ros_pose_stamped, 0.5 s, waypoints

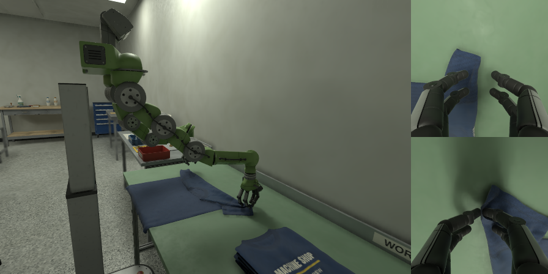R 639 -299 850, 6 0 -100, -100 0 -6, 0, tips 18 -3 143, 18 13 145, -18 31 146, -18 -24 146. L 575 300 898, 6 0 -100, 100 8 6, 40, tips 19 28 147, 18 -28 147, -18 -27 147, -18 28 147. Base. Camera -67 -1086 1435, 47 85 -22, 88 -48 3
right_pose: {position: {x: 0.6395, y: -0.2993, z: 0.8505}, orientation: {x: -0.708, y: 0.706, z: -0.020, w: 0.019}}
right_gripper: {position: 0.0000}
right_thumb: {thumb_x: 0.0184, thumb_y: -0.0032, thumb_z: 0.1432}
right_index: {index_x: 0.0184, index_y: 0.0126, index_z: 0.1454}
right_middle: {middle_x: -0.0184, middle_y: 0.0314, middle_z: 0.1463}
right_ring: {ring_x: -0.0184, ring_y: -0.0243, ring_z: 0.1465}
left_pose: {position: {x: 0.5750, y: 0.3003, z: 0.8985}, orientation: {x: 0.680, y: 0.733, z: 0.022, w: 0.021}}
left_gripper: {position: 0.0403}
left_thumb: {thumb_x: 0.0187, thumb_y: 0.0283, thumb_z: 0.1465}
left_index: {index_x: 0.0184, index_y: -0.0280, index_z: 0.1465}
left_middle: {middle_x: -0.0184, middle_y: -0.0274, middle_z: 0.1466}
left_ring: {ring_x: -0.0184, ring_y: 0.0281, ring_z: 0.1466}
base: {forward: 0.0000, left: 0.0000, turn_left: 0.000}

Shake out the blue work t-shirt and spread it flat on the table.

right_pose: {position: {x: 0.6397, y: -0.2994, z: 0.8503}, orientation: {x: -0.708, y: 0.706, z: -0.020, w: 0.019}}
right_thumb: {thumb_x: 0.0184, thumb_y: 0.0026, thumb_z: 0.1404}
right_index: {index_x: 0.0184, index_y: -0.0013, index_z: 0.1390}
right_middle: {middle_x: -0.0184, middle_y: 0.0313, middle_z: 0.1463}
right_ring: {ring_x: -0.0184, ring_y: -0.0241, ring_z: 0.1466}
left_pose: {position: {x: 0.5506, y: 0.2532, z: 0.9441}, orientation: {x: 0.563, y: 0.826, z: 0.017, w: 0.022}}
left_gripper: {position: 0.0401}
left_thumb: {thumb_x: 0.0187, thumb_y: 0.0287, thumb_z: 0.1465}
left_index: {index_x: 0.0184, index_y: -0.0286, index_z: 0.1462}
left_middle: {middle_x: -0.0184, middle_y: -0.0277, middle_z: 0.1467}
left_ring: {ring_x: -0.0184, ring_y: 0.0276, ring_z: 0.1471}
base: {forward: -0.0002, left: 0.0000, turn_left: 0.000}
